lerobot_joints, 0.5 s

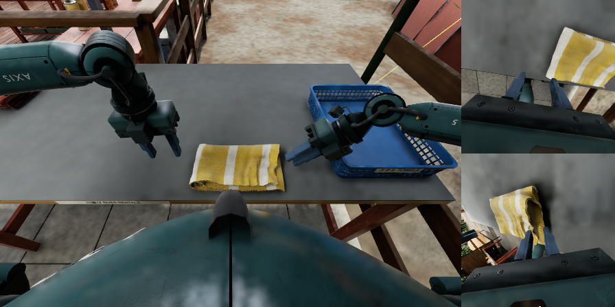R joints 86 66 -103 114 -65 48 31, 398 -166 843, 1 64 -77, 1 -77 -64, 22. L joints 97 49 -95 122 -84 83 -108, 375 152 904, 0 -9 -100, 0 -100 9, 49. Torso joints 321. Base. Head 0 52. Camera 104 0 1242, 62 0 -79, 0 -100 0
{"right_j1.pos": 86.0, "right_j2.pos": 66.3, "right_j3.pos": -103.2, "right_j4.pos": 113.9, "right_j5.pos": -64.5, "right_j6.pos": 48.2, "right_j7.pos": 31.4, "right_grip.pos": 20, "left_j1.pos": 97.1, "left_j2.pos": 49.2, "left_j3.pos": -95.1, "left_j4.pos": 121.9, "left_j5.pos": -84.0, "left_j6.pos": 82.8, "left_j7.pos": -107.7, "left_grip.pos": 45, "t1.pos": 321.0, "forward.pos": 0.0, "left.pos": 0.0, "turn_left.pos": 0.0, "pan.pos": 0.0, "tilt.pos": 52.0}

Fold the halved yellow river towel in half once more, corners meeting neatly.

{"right_j1.pos": 87.0, "right_j2.pos": 66.4, "right_j3.pos": -103.2, "right_j4.pos": 114.7, "right_j5.pos": -65.7, "right_j6.pos": 49.5, "right_j7.pos": 31.7, "right_grip.pos": 57, "left_j1.pos": 97.1, "left_j2.pos": 49.2, "left_j3.pos": -95.1, "left_j4.pos": 121.9, "left_j5.pos": -84.0, "left_j6.pos": 82.8, "left_j7.pos": -107.7, "left_grip.pos": 45, "t1.pos": 321.0, "forward.pos": 0.1, "left.pos": 0.2, "turn_left.pos": 0.0, "pan.pos": 0.0, "tilt.pos": 52.0}
